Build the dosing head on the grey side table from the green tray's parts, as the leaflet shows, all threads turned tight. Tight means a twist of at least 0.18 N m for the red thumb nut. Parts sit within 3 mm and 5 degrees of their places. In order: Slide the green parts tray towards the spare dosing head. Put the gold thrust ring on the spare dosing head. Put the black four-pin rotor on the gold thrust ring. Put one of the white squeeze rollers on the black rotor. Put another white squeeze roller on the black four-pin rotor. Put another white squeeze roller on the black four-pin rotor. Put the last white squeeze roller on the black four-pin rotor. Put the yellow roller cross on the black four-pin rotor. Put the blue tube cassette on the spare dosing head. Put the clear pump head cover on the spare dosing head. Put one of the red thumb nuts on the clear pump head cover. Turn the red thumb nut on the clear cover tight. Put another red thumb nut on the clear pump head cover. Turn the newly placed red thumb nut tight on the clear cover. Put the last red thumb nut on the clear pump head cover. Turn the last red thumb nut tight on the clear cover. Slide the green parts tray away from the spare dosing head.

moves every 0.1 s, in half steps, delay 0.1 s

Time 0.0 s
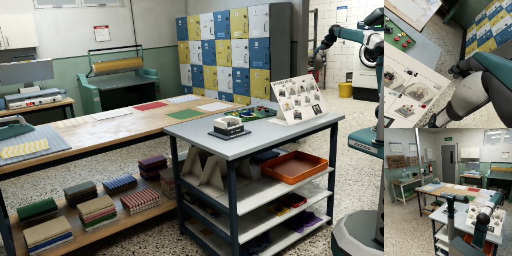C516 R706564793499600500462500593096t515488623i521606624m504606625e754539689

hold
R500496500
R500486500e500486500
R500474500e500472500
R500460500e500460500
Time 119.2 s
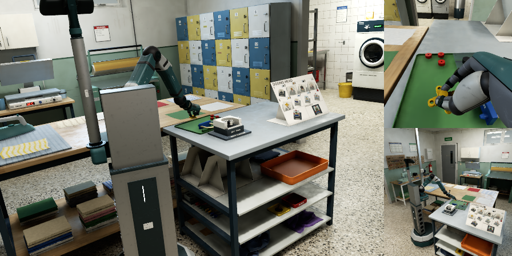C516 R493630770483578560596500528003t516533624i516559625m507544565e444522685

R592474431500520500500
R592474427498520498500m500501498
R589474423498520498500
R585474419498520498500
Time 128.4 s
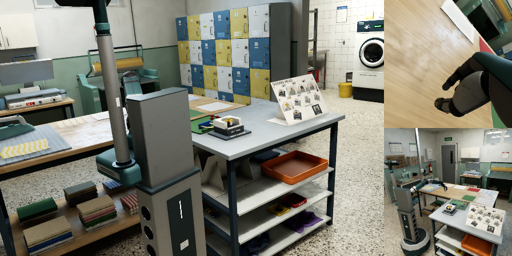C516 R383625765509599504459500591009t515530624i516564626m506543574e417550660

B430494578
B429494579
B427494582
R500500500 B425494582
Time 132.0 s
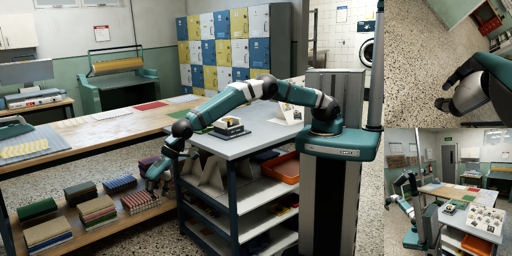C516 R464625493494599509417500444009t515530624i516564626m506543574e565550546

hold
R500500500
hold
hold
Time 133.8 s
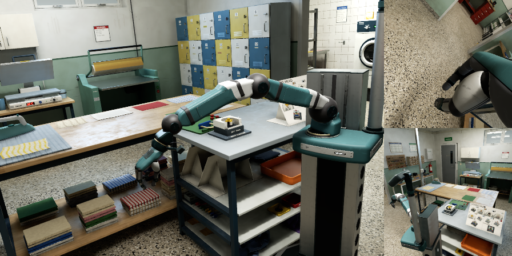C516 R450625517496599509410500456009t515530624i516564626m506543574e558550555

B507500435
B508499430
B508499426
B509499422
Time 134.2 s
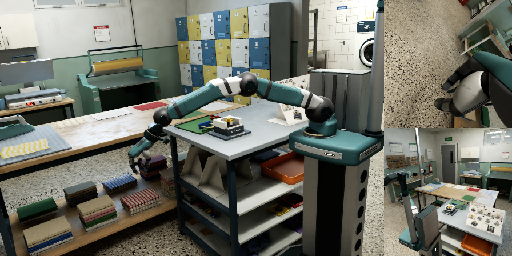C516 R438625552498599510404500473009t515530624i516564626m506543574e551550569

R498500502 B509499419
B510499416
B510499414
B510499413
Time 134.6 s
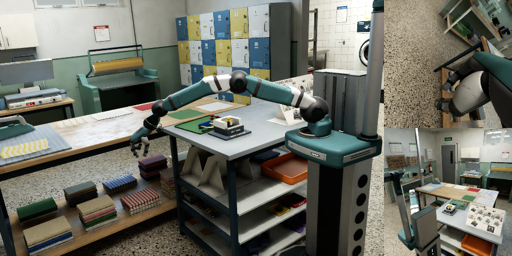C516 R431625598500599511400500497009t515530624i516564626m506543574e545550589

B510499413
B510499412
B510499413
B509499414
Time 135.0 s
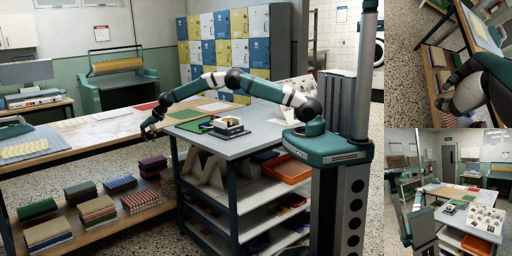C516 R437625648503599510402500522009t515530624i516564626m506543574e544550610

B509499415
B509499418
B509499421
B509499426
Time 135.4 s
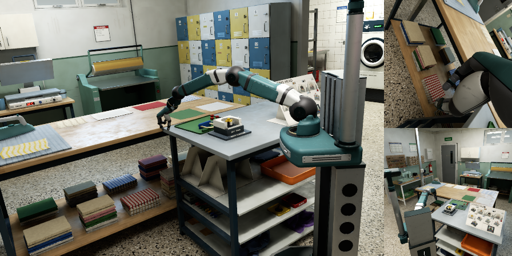C516 R454625694505599509411500545009t515530624i516564626m506543574e549550631

B508499430
B507499435
R500500498 B506499440
B506499446
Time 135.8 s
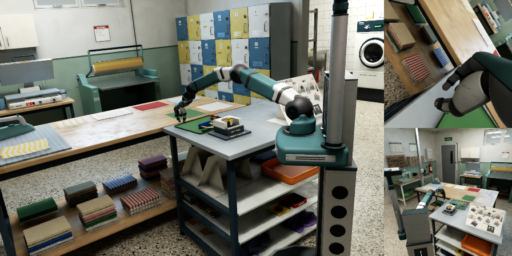C516 R476625728507599508422500562009t515530624i516564626m506543574e556550646

B505499452
B505499459
R500498500 B504499466
B503499473
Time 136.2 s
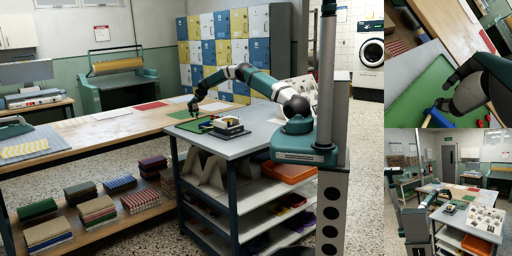C516 R496625748508599507432500573009t515530624i516564626m506543574e564550656

R498500498 B502499480
B501499487
R498500498
hold
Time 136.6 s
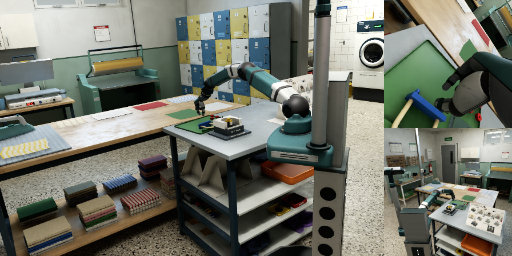C516 R505625756508599506436500577009t515530624i516564626m506543574e567550660

hold
hold
R500488500 B500500500
R500474500
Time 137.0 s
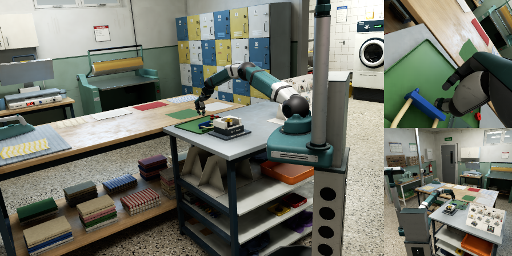C516 R505625756508599506436500577009t515530624i516564626m506543574e567550660

R500464500
R500464500
R500476500
hold
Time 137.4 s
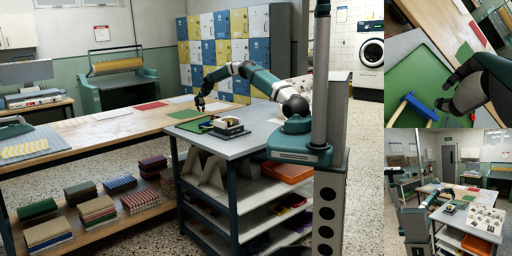C516 R505618756508599506436500577009t515530624i516564626m506543574e567548659

R500498500
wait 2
Rt500495501i499507501m500500504
Rt500483503i501519502m499504521
Rt500469501i504531500m498525542
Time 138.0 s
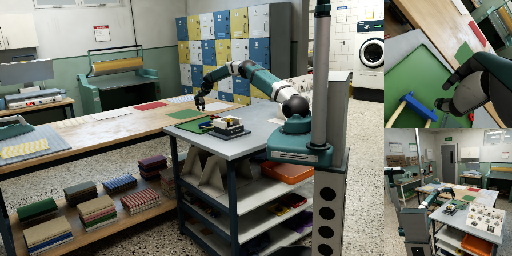C516 R505618756508599506436500577010t515529624i516565626m506543575e567547659

Rt501466498i507533498m499549545
Rt501474496i506523496m501559527
Rt500486497i505511498m502536508
Ri502504499m502519500
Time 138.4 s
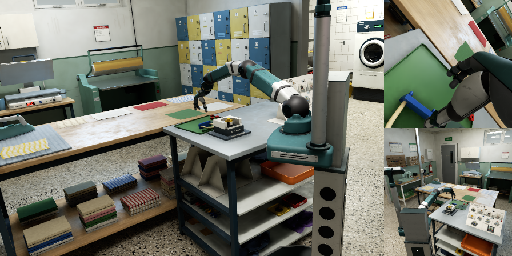C516 R505618756508599506436500577086t515494624i522602625m505588626e567547659

hold
hold
hold
R500512496t500508501i500494501m500495499
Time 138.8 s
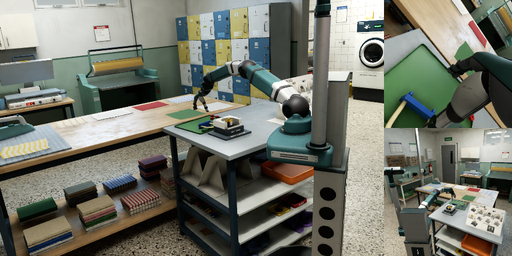C516 R505618756508599506436500577096t515488623i524606624m507606626e567547659

R500526494502498498500t500517501i500485501m500488499
R500536490502496498500i500486501m500488500
R500538490502494498500t500513500i500488500m500487500
R500536490502496498500t500514500i500489500m500487500
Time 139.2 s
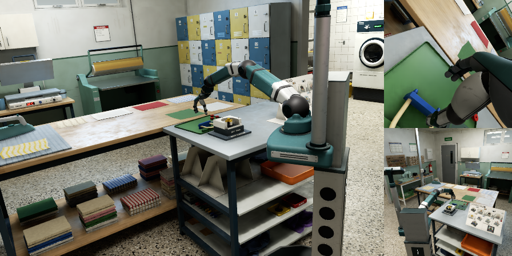C516 R505623754509599507435500576074t515504624i523591626m507595625e567547659

R500528492502496498500t500514500i500489500m500488500
R498514496t500514500i500489500m500488500
Rt500510500i500488500m500488500
Rt500509500i500488500m500488500
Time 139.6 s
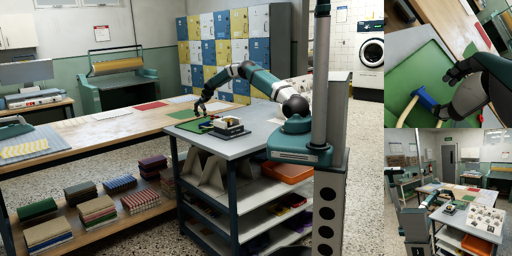C516 R505628753510599509433500574044t515520624i523578626m507579625e567548659

R500500500t500498500i500499500m500499500
Rt501509498i500495499m500495499
Rt500503500i500497500m500495500
Rt501511498i500492499m500493499
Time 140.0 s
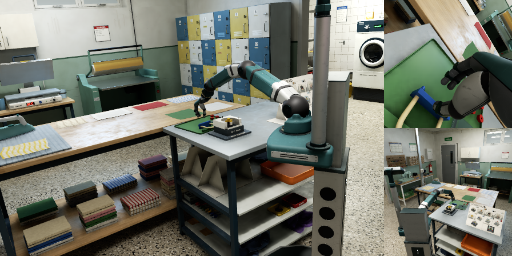C516 R504628753510599509433500574029t515526624i524570625m507571625e567548659

Rt502523492i499486496m499488496
R500502500t500503500i500497500m500498500
R502516502t499491503i500505502m500503502
R506532504500502500500i501508502
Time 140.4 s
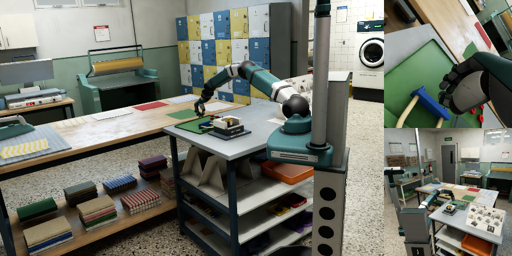C516 R504628753510599509433500574008t516539621i523561624m506563623e567548659

R506540506
R504540504
R502536502
R502532500
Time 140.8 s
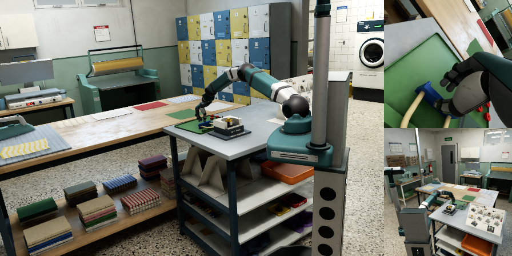C516 R505636754510599508433500575025t515527625i524567625m506567625e566551661

R502524500
R500518500
R500510500
hold
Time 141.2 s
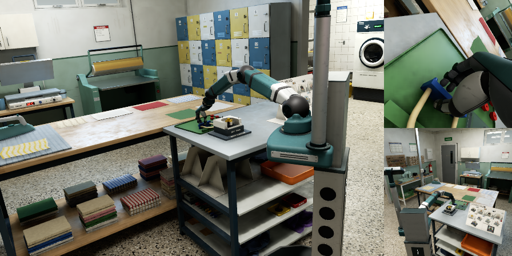C516 R506641754510599508434500575025t515527625i524567625m506567625e566554661

hold
Rt500506500i500496500m500495500
hold
Rt500506500i500495500m500494500
R500500500t500506500i500495500m500494500
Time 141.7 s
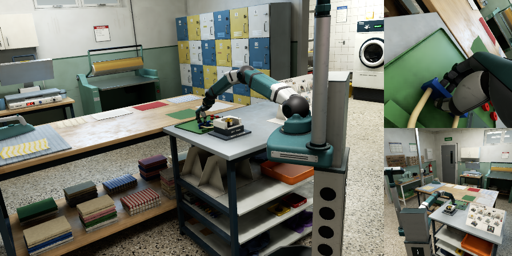C516 R506641754510599509434500575018t515531625i524564625m506564626e566554662

Rt500505500i500495500m500495500
Ri500495500m500495500
Rt501505498i499498499m500497498
Rt502516494i498494498m499493496
